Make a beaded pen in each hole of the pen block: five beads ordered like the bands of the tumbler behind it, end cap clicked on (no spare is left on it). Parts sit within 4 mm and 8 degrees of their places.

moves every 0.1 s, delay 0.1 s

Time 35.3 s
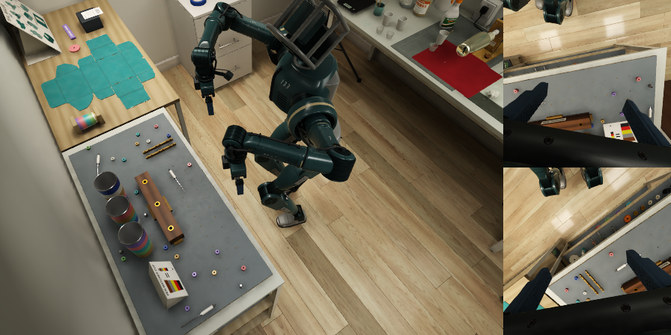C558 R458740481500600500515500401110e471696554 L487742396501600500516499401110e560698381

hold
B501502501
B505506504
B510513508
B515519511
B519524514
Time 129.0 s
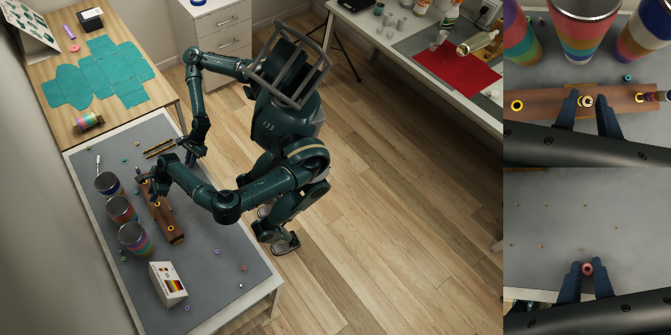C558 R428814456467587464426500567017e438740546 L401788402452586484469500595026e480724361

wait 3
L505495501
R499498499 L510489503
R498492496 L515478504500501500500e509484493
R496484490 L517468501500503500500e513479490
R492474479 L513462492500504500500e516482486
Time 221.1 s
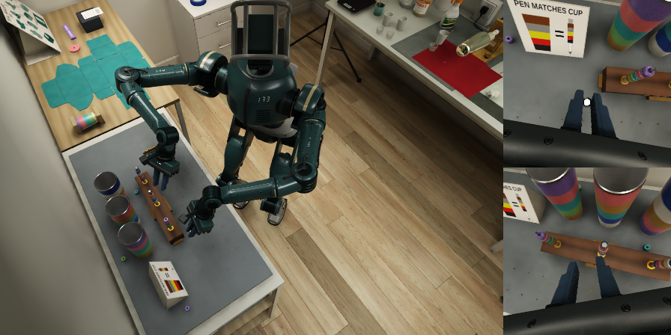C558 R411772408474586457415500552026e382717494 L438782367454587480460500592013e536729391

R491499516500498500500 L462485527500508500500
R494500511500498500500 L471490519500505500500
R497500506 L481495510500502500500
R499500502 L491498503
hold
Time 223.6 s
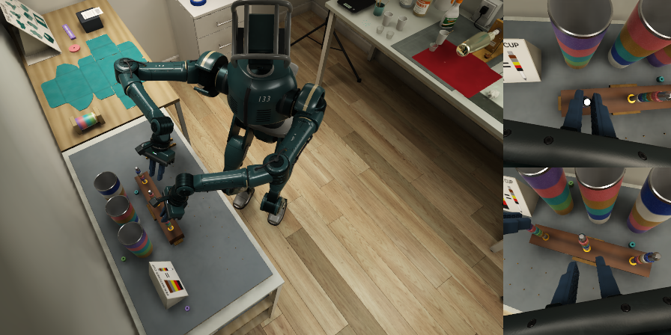C558 R407771415475586456413500549026e380718501 L418781376450585484469500595013e519732398

L501509500501500498500
L501501500
L500498500501500499500
L499496501500500501500
hold
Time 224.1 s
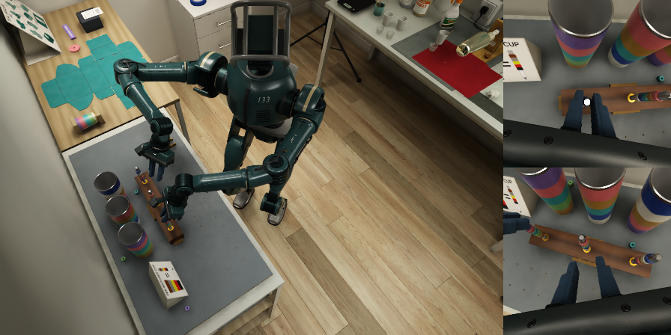C558 R407772415475586456413500549026e380718501 L418780376451586484469500595013e519731398

L500497500
hold
hold
L502501499500501500509e503498499
L504503499e505497498
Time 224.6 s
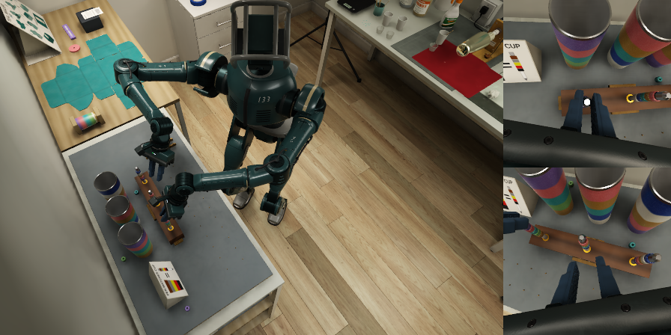C558 R407771415475586456413500549026e380718501 L418779376450585484469500595013e519731398

L504503499500500500500
L501503500500499500509
L497501500
L495501501
L496500502
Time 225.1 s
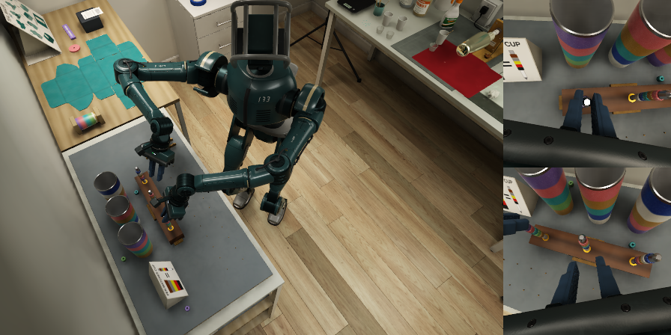C558 R407772415475586456413500549026e380718501 L418780376450585484469500595014e520730398

hold
L500500500
hold
L500500500500500500512
hold
hold
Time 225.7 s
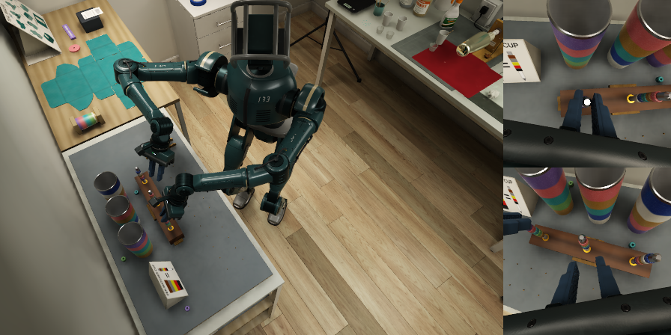C558 R407772415475586456413500549026e380718501 L418780376450585484469500595023e519730398

hold
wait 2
L506496503
L512492507500501501500
L516489514499504504500
L517487521498508508500
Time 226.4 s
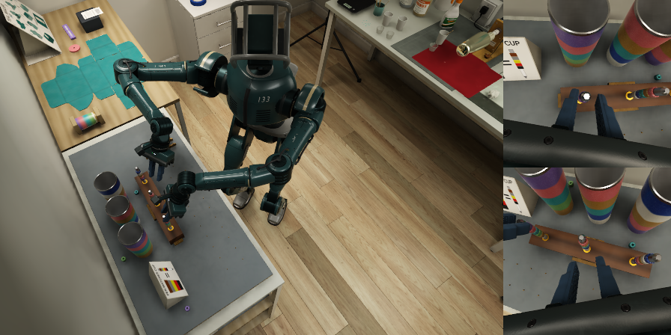C558 R407772415475586456413500549026e380718501 L421778379449585484470500596026e526728395

L516488524498510511500
L513490525498511512500
L511493525498511512500
L509494524499510511500
L507496519499507507500
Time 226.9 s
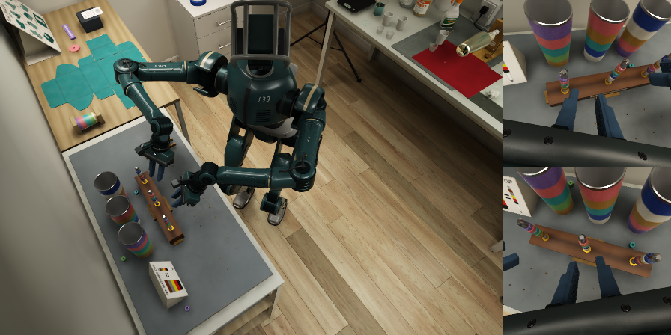C558 R407772415475586456413500549026e380718501 L428773391432573492487500599026e541729390

L505498513499504504500
L502499507500502502500
hold
L500500500
hold
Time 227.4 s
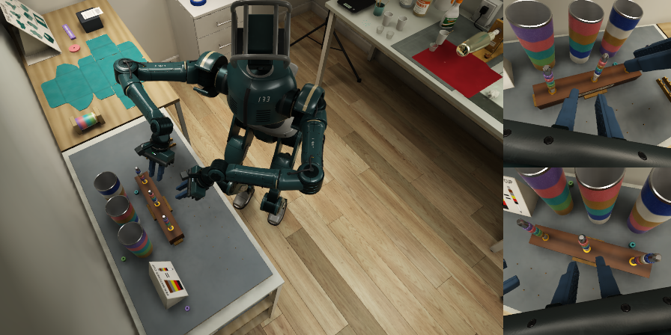C558 R407772415475586456413500549026e380718501 L430771397426567496495500600026e546731389

R499500501
R494500505500501500500
R488500511500503499500
R478501519500507499500
R469501526500511500500
R467502529500512500500
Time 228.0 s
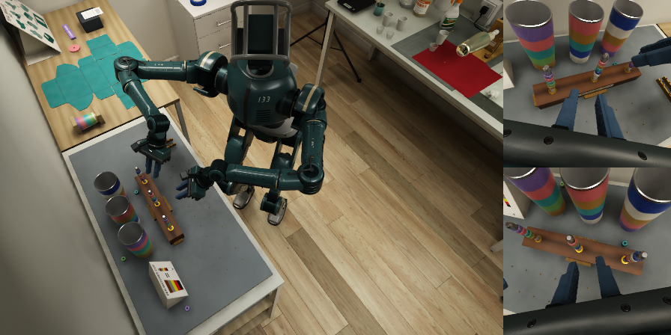C558 R400772421472587458417500555026e378721511 L430771397426567496495500600026e546731389

R470502527500510500500
R477502520500507500500
R486501512500504500500
R494501505501502500500
hold
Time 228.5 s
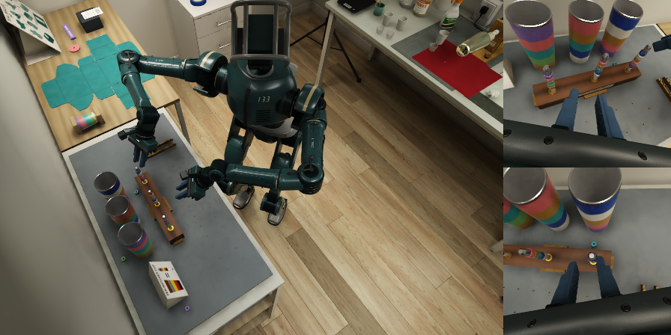C558 R388773432467587462425501567026e377724522 L430771397426567496495500600026e546731389

hold
R500500500
R499501500
R496507497
R493514495
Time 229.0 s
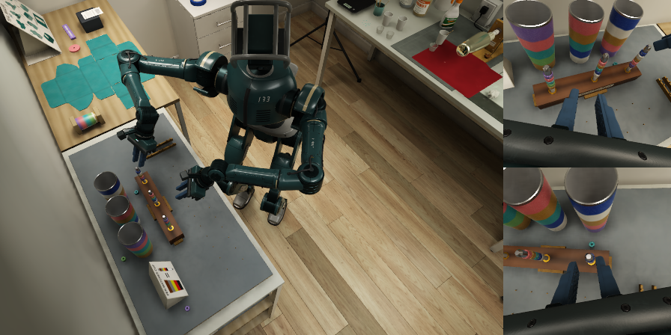C558 R387774432467587463426500567026e377725521 L430771397426567496495500600026e546731389

R493515494e500500496
R493513495
R496508496
R498505498
R499502499
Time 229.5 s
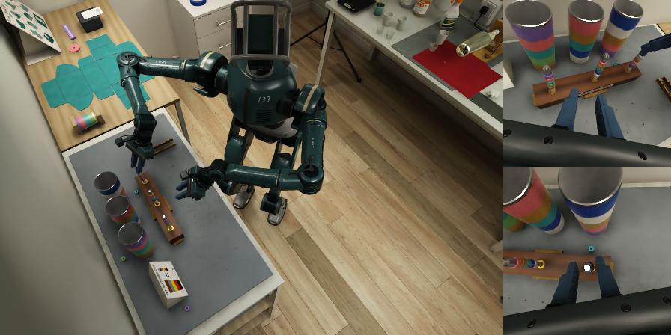C558 R384780430467587463426500567026e377725520 L430771397426567496495500600026e546731389

hold
hold
R500500500500500500497
R500500500500500500496
hold
R500500500500500500497
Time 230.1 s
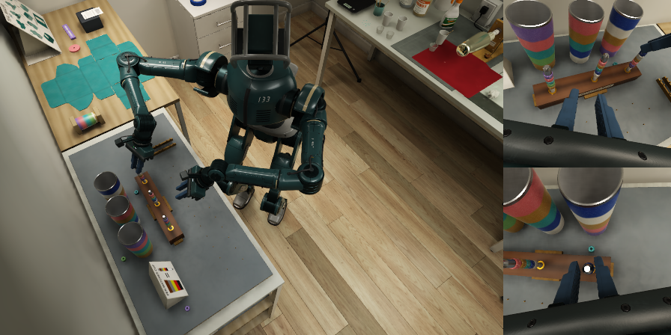C558 R384780429467587463426500567022e377725520 L430771397426567496495500600026e546731389

hold
R500500500500500500497
hold
R500500500500500500497
hold
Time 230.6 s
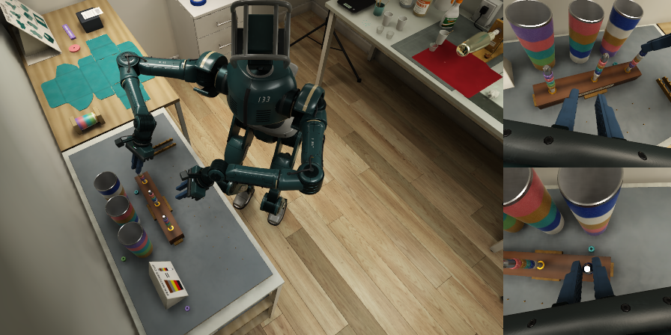C558 R384780429467587463426500567014e377725520 L430771397426567496495500600026e546731389

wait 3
R504500500
R507500499
R505500499
hold
R498500500
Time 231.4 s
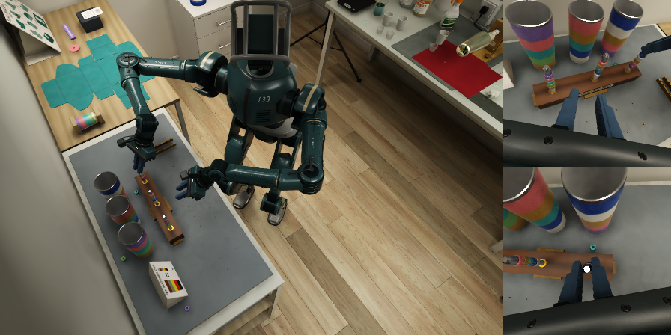C558 R386780429467587463426500567014e377725519 L430771397426567496495500600026e546731389

R495500501
hold
R498500500
hold
hold
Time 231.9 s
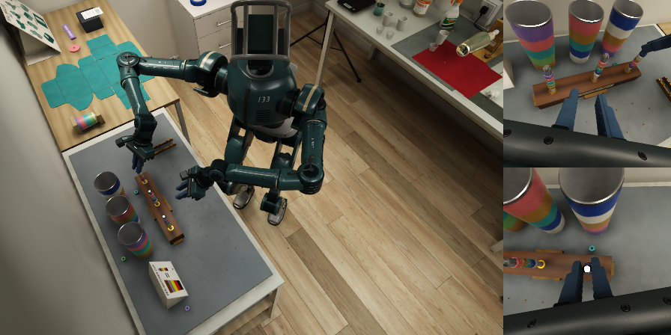C558 R384780429467587463426500567014e377725519 L430771397426567496495500600026e546731389

R500500500500500500512
hold
hold
hold
hold
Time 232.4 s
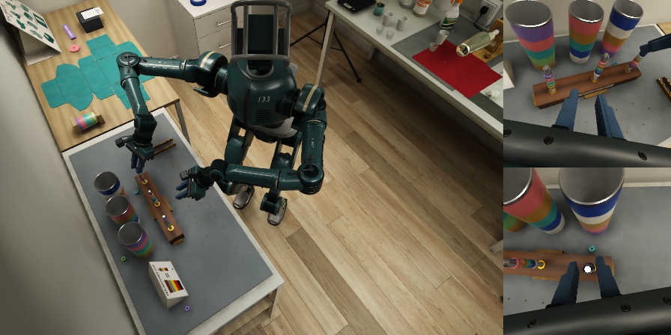C558 R384780429467587463426500567026e377725519 L430771397426567496495500600026e546731389

hold
R507494504
R517488507499500501500
R530480504496500503500
R541476499494500505500
R546475493493501507500e504482469
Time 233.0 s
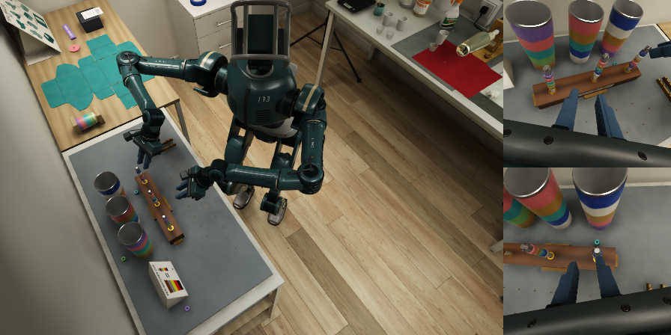C558 R394773431464584459426501567026e377724519 L430771397426567496495500600026e546731389

R543478489493501507500e508478461
R533485490495500505500
R521491493
R510496496499500501500
hold
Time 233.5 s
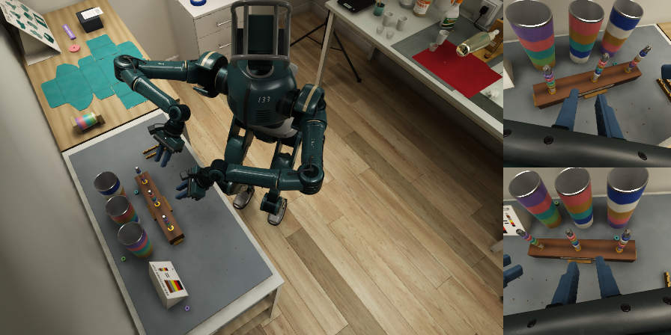C558 R412764427457577452426500567026e380715503 L430771397426567496495500600026e546731389

hold
hold
hold
hold
hold
